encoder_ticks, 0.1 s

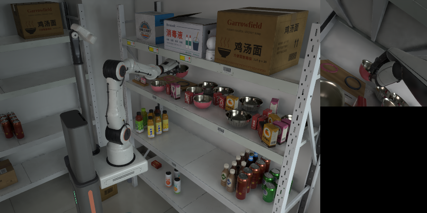R joints -33 -2 116 54 -28 -33, 671 330 154, 69 22 -69, 67 16 73, 3, tips 21 56 176, 33 79 178, 9 81 177, -14 60 80, -31 60 72. Torso joints 590. Camera -386 -1224 768, 46 78 -43, 85 -52 -3
1669,2024,3363,2658,1735,1672,3,21,56,176,33,79,178,9,81,177,-14,60,80,-31,60,72,590

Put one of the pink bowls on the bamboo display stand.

1616,2090,3287,2769,1708,1587,0,23,66,174,32,75,177,8,75,175,-14,60,79,-31,60,72,590
